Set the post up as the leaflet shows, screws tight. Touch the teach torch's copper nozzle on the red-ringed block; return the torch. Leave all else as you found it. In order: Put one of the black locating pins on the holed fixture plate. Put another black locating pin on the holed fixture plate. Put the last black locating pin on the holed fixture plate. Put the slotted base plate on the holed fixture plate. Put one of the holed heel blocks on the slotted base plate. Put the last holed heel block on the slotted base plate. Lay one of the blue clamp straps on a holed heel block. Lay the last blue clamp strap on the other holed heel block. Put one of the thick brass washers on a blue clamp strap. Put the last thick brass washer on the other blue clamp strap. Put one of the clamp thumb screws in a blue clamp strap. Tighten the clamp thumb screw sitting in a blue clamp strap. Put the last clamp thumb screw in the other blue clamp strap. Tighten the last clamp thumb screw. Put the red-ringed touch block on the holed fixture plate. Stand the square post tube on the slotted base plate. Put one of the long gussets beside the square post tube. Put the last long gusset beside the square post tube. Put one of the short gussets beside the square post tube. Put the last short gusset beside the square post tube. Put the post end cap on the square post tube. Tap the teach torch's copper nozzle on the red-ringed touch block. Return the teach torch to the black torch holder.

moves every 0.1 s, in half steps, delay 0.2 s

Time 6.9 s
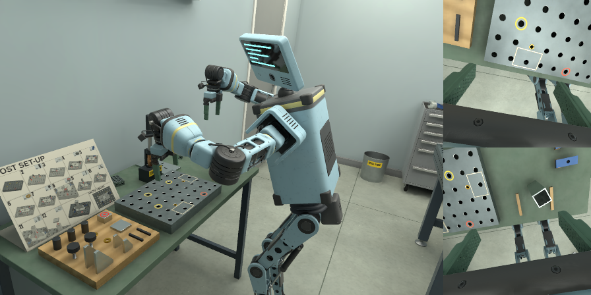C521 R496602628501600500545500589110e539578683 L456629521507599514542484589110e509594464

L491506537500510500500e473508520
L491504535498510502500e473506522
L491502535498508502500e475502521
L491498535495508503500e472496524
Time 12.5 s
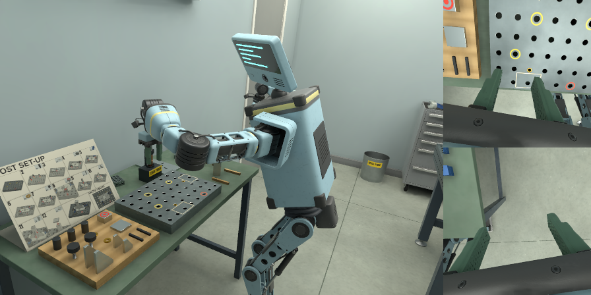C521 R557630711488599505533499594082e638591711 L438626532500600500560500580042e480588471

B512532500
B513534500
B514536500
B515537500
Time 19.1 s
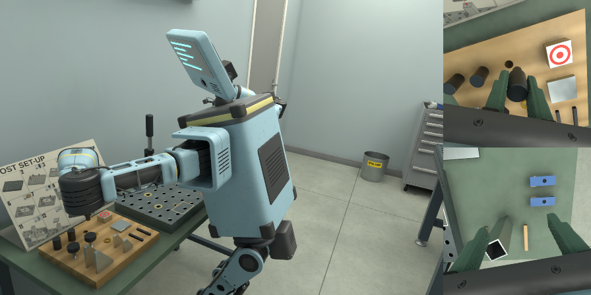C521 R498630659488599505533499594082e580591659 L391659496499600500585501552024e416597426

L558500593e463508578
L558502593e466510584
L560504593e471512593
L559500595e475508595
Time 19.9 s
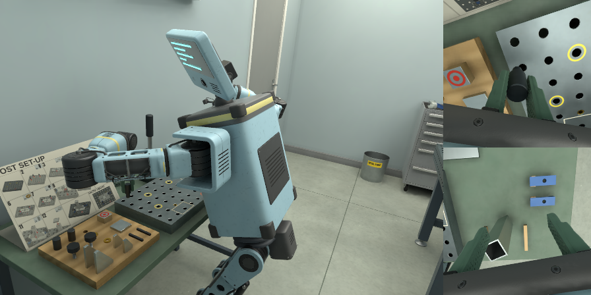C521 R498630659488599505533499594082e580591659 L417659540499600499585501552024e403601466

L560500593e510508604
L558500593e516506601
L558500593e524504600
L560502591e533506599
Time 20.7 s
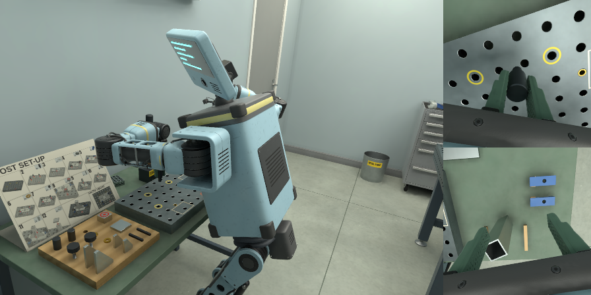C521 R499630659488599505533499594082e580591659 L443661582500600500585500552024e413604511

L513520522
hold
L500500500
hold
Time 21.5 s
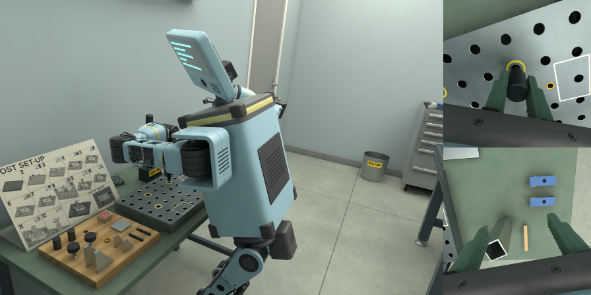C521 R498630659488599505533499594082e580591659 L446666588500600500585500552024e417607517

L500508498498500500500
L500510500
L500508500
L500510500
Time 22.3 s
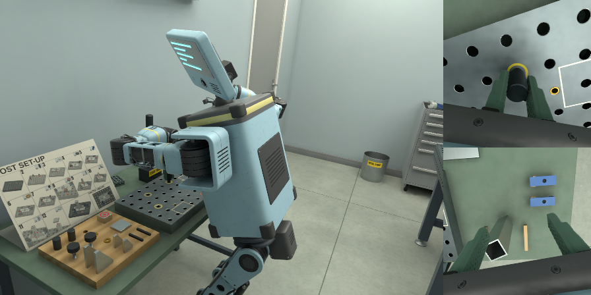C521 R498630659488599505533499594082e580591659 L446670588500600499585501552024e418609517

L500510500
L500508500
L500508500
L500508500
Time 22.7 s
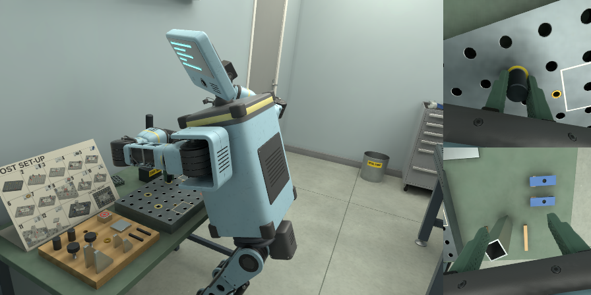C521 R498630659488599505533499594082e580591659 L446673588500600499585501552024e418610517

L500508500
L500500500
hold
hold
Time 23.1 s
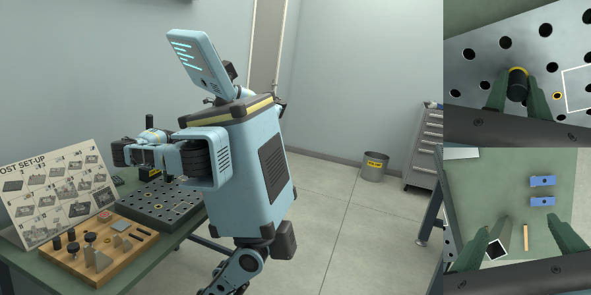C521 R499630659488599505533499594082e580591659 L446673588500600500585501552024e418610517

hold
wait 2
L500500500500500500512
hold
hold
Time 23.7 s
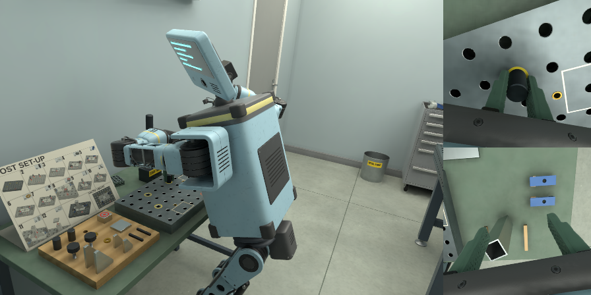C521 R498630659488599505533499594082e580591659 L446673588500600499585501552024e418610517

hold
L500498500
L500478498
L499452496
L487432480
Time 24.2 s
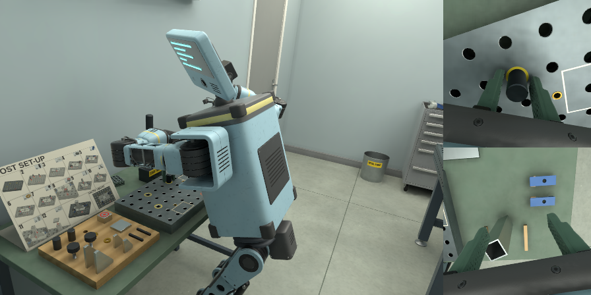C521 R498630659488599505533499594082e580591659 L446671587500600499585501552036e418610517

L474428458
L459446436
L449476418e457482415
L444496409e459490405
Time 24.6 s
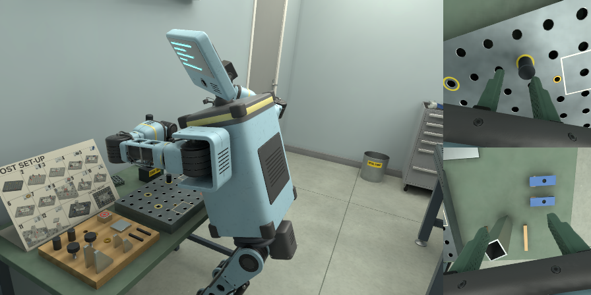C521 R499630659488599505533499594082e580591659 L441657579499600500585501552036e411603508

L444502409500500500503e465496400
L444506409e474502399
L444504411e482498399
L444508409e490498400
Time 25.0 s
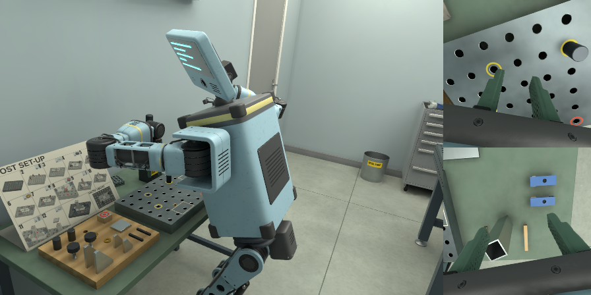C521 R498630659488599505533499594082e580591659 L431657561499600500585500552039e404602486

L444506409e496496396
L444506409e502496397
L444506409e510496398
L444506409e518496404
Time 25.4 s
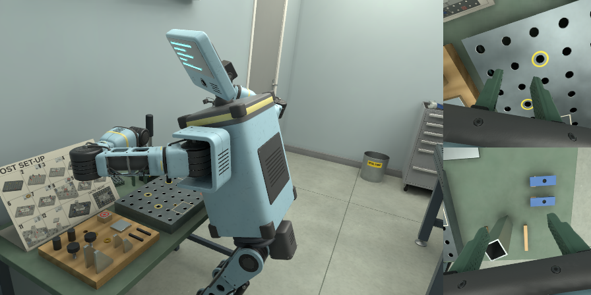C521 R498630659488599505533499594082e580591659 L419658541499600500585500552039e403601463

L442504411e523496404
L444506409e527494411
L444504409e530488415
L446506412
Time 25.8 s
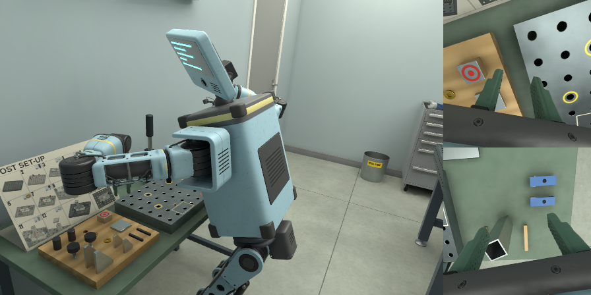C521 R498630659488599505533499594082e580591659 L405659518500600500585500552039e408600441

L444504411500500500503
L442504409
L442506409
L444510409
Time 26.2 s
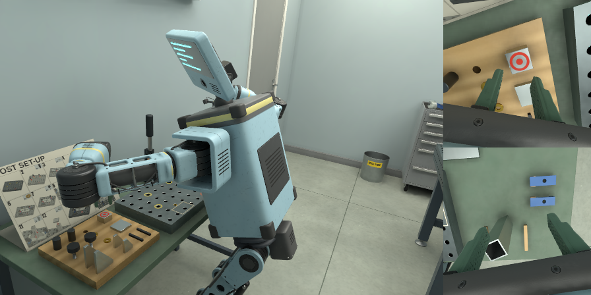C521 R498630659488599505533499594082e580592659 L393660498500600500585500552042e417599425

L446512412
L455522429
L468532451
L484524473
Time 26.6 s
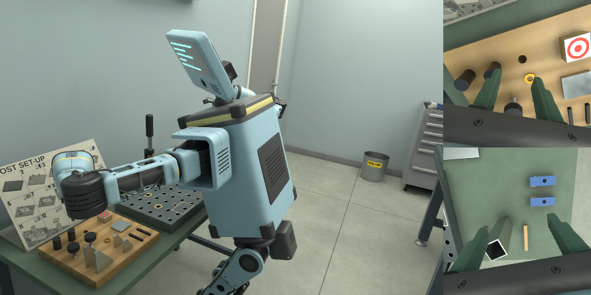C521 R498630659488599505533499594082e580592659 L383662481500600500585500552042e424598416

L495510491
hold
hold
L500506502
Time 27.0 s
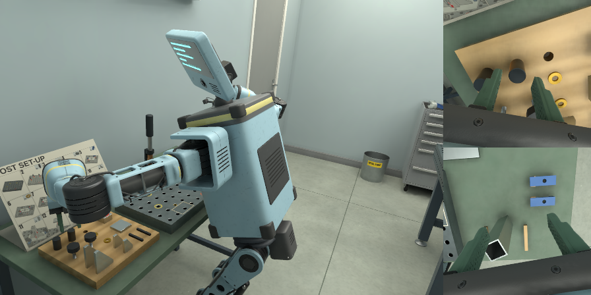C521 R498630659488599505533499594082e580592659 L380667476500600500585500552042e425599415

L498516502
L498530500e495500505
L500538500
L500536500
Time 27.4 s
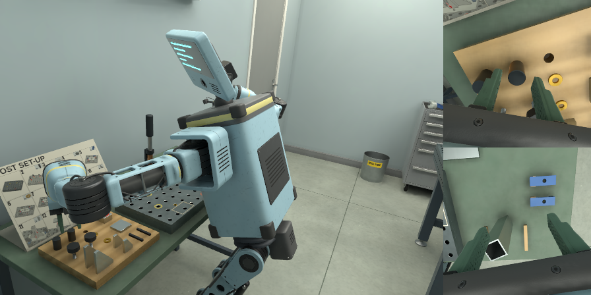C521 R498630659488599505533499594082e580592659 L379670476500600500585500552042e424599416

L502530500
L500516500
hold
hold
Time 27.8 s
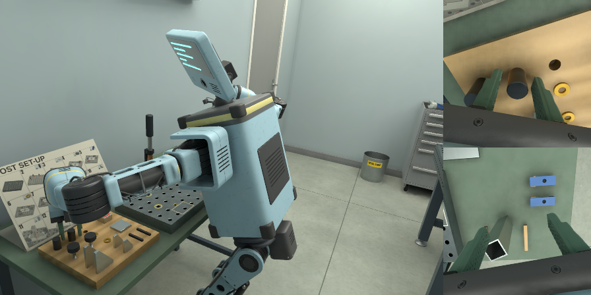C521 R498630659488599505533499594082e580591659 L379677476500600500585500552042e424601417

L500500500500500500460
L500500500500500500460
L500500500500500500465
hold
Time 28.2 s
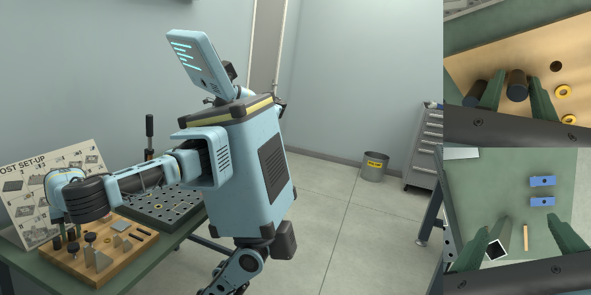C521 R498630659488599505533499594082e580591659 L379677476500600500585500552024e424601417

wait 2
L500490500
L500482500
L500474502
L500472502
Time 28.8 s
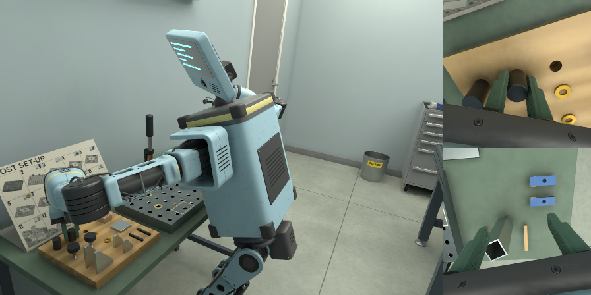C521 R498630659488599505533499594082e580591659 L379675476500600500585500552024e424600416

L500468500
L502464502
L507454509
L515448522
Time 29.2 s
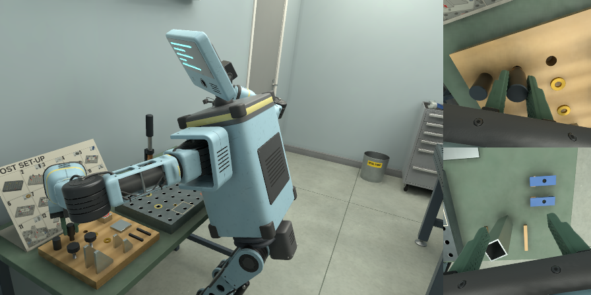C521 R498630659488599505533499594082e580591659 L380668476500600500585500552024e424599415

L531456551
L550472578
L558486591e466498544
L560496593500500500500e463502551
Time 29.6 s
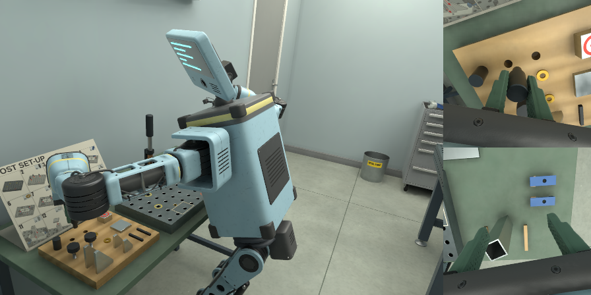C521 R499630659488599505533499594082e580591659 L386659487500600500585500552024e421598419

L558502591e461506561
L560506591e460510569
L560502593e461510577
L560502593e464510584
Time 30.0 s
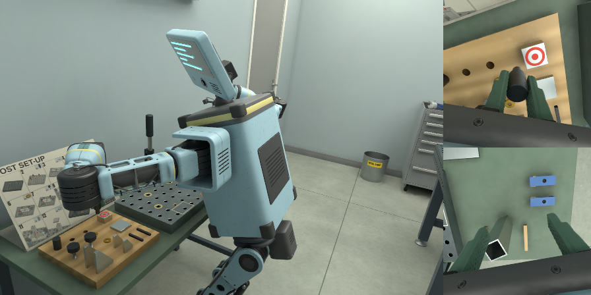C521 R498630659488599505533499594082e580591659 L399659507499600500585501552024e413599432

L560500593e467508588
L560502591e473510595
L560504591e480512600
L560502593e486510603
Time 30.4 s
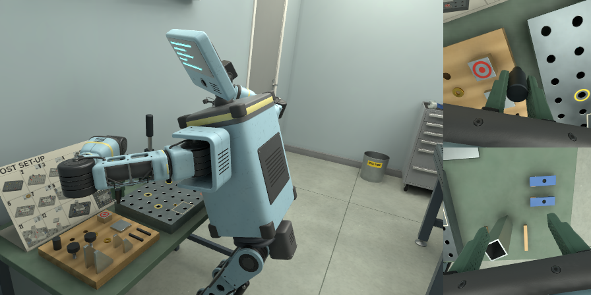C521 R498630659488599505533499594082e580592659 L412660528499600500585501552024e405601452

L560504593e493512606
L557510587e502516603
L545520569e507516580
L530532545e509518554
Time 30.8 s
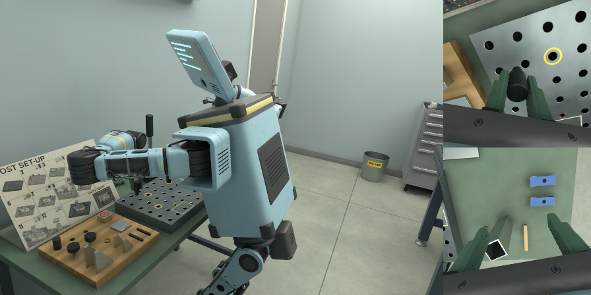C521 R498630659488599505533499594082e580591659 L424661549499600499585501552024e403604475

L515522522
hold
hold
hold
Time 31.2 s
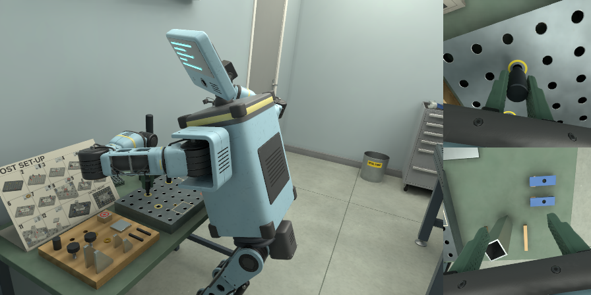C521 R498630659488599505533499594082e580591659 L428666555499600500585501552024e404606483

hold
L500502500
L498508498
L498510498
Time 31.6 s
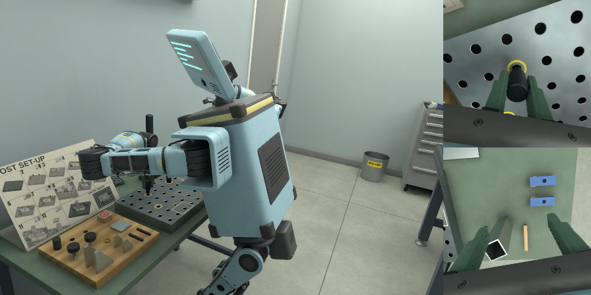C521 R498630659488599505533499594082e580591659 L428666555499600500585501552024e404607482

L500510500
L500510500
L500510500
L500510500
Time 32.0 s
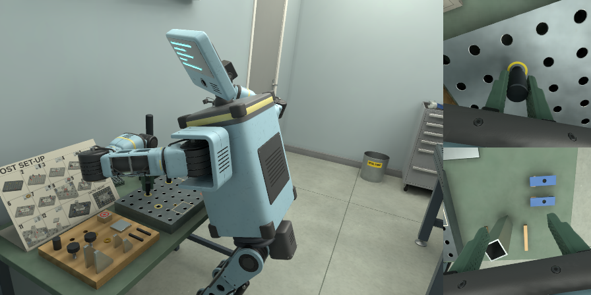C521 R499630659488599505533499594082e580591659 L428669555500600500585500552024e404608482

L500510500
L500510500
L500510500
L500510500
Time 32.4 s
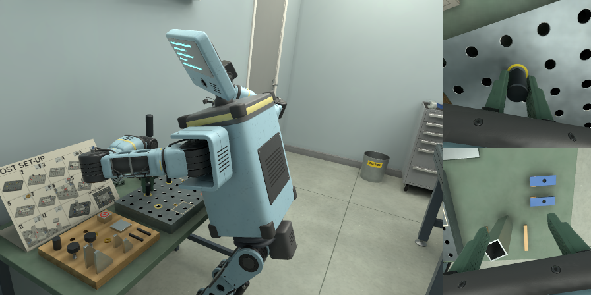C521 R498630659488599505533499594082e580591659 L428671555500600500585500552024e405609482

L500510500
L500510500
L500508500
L500500500
